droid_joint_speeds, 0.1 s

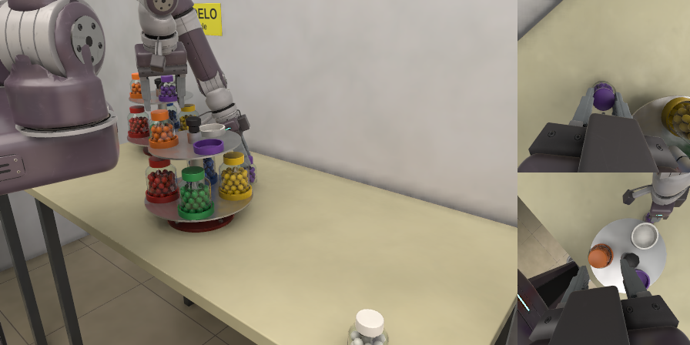R joints -38 7 21 125 45 15 -78, 299 53 286, 9 31 -95, 96 -27 0, 59. L joints -3 49 37 72 65 12 -96, 541 121 80, 28 -21 -94, -60 -80 0, 36. Torso joints 841. Base. Camera -46 -817 493, 52 77 -38, 83 -56 -2

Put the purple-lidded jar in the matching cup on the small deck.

[0.53, 0.03, -0.02, 0.32, -0.37, -0.12, 0.35, 0.37, 0.01, -0.26, -0.47, 0.60, -0.49, 0.09, 0.46, 0.98, 0.001, 0.000, 0.000, 0.00]
